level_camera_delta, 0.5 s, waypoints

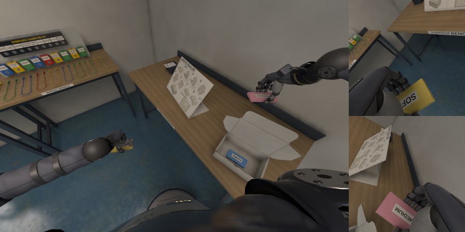R 387 342 384, 1 100 0, -3 0 100, 49, tips 15 13 125, 21 79 125, 4 77 126, -13 76 122, -27 75 109. L -270 573 260, 0 100 0, 20 0 -98, 49, tips 15 -12 124, 21 -76 126, 4 -76 125, -12 -76 121, -28 -73 109. Base. Head -12 52. Camera 1510, 0 78 62, 100 0 0

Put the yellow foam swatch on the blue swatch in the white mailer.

R501500500500500500498t499501500i500500500m500499500r500500499l500500500 L500500500500500500498t500499500i500500500m500500500r500500500l500500500 B500500333
